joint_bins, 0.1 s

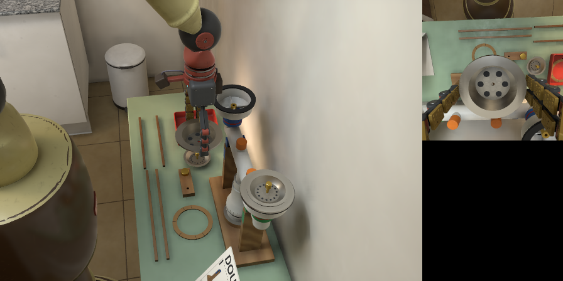R joints -4 -1 36 108 0 37 3, 473 28 311, 0 0 -100, -1 100 0, 112. Torso joints 419. Camera 351 -675 1011, 15 69 -71, 98 -19 2

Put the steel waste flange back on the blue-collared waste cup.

124 129 123 122 128 138 132 206 128
